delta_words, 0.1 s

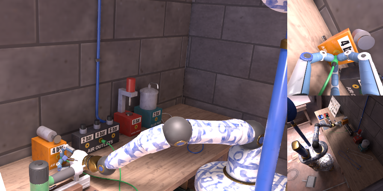R -306 644 1194, -82 21 53, 38 -50 78, 11, tips 0 -12 130, 12 7 130, -13 7 130. Base. Camera 693, 2 28 96, 100 -6 0

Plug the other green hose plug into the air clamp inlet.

R left 4 down 1 away 3 tipaway 0 close 2t500518484i472484466m525488477 B500500500
